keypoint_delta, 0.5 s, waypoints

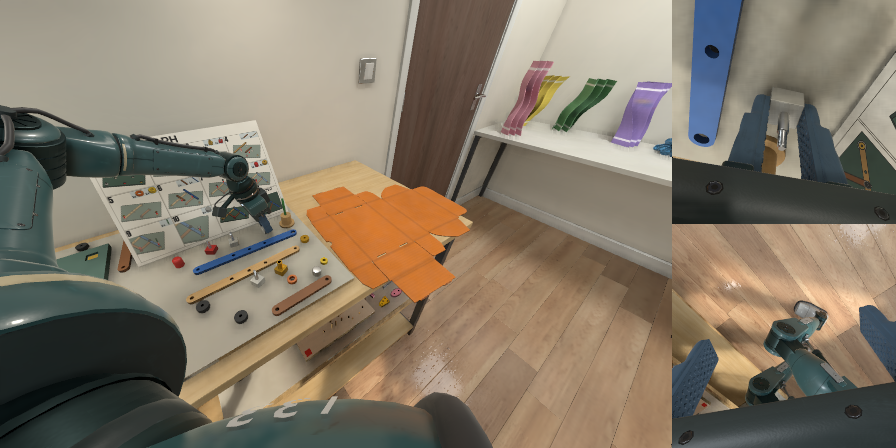R 482 316 -58, 0 100 0, 17 0 -99, 110. L -213 428 525, 16 98 14, -65 0 76, 23. Base. Camera 460, 0 63 78, 100 0 0

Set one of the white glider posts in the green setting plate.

R500500500 L486472495507500492494500508 B500500500
